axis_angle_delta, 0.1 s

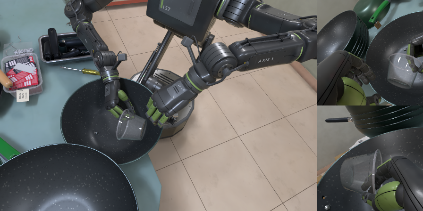R 514 65 82, -4 83 -55, 99 9 6, 0, tips 15 40 124, 24 54 125, 6 54 125, -10 43 56, -22 42 51. L 534 170 232, 0 -1 -100, -82 57 0, 26, tips 15 -26 124, 21 -67 125, 4 -67 125, -12 -68 121, -28 -70 109. Camera 849 244 750, -53 -15 -83, -48 86 16

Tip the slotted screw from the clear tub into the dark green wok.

right position: 0.1 -0.1 0.0; rotation: 0.97 0.23 0.00 1.6; gripper: 0.0; thumb: 0.1 1.3 -0.5; index: -0.1 -0.6 -0.2; middle: 0.0 -0.6 -0.3; ring: 0.0 0.0 0.0; little: 0.1 -0.1 0.1
left position: 0.0 0.0 0.0; gripper: 2.6; thumb: 0.0 0.0 0.0; index: 0.0 0.0 0.0; middle: -0.1 0.0 0.0; little: 0.0 0.0 0.0
